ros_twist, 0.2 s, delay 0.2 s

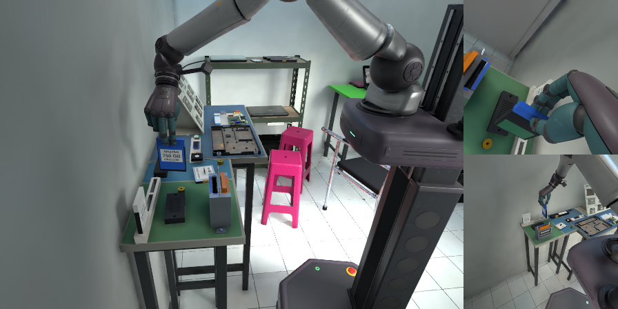R 617 96 199, 3 0 -100, -7 100 0, 5, tips 15 37 124, 24 56 126, 6 57 125, -10 42 56, -22 42 51. Base. Camera 390 733 502, 9 -88 -47, -99 -11 1

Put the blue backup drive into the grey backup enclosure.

twist: {linear: {x: -0.069, y: 0.027, z: 0.024}, angular: {x: -0.02, y: 0.03, z: 0.96}}
gripper: {position: 0.000}
thumb: {thumb_x: 0.000, thumb_y: 0.000, thumb_z: 0.000}
index: {index_x: 0.000, index_y: 0.000, index_z: 0.000}
middle: {middle_x: 0.000, middle_y: 0.000, middle_z: 0.000}
ring: {ring_x: 0.000, ring_y: 0.000, ring_z: 0.000}
little: {little_x: 0.000, little_y: 0.000, little_z: 0.000}
cmd_vel: {linear: {x: 0.000, y: 0.000}, angular: {z: 0.00}}
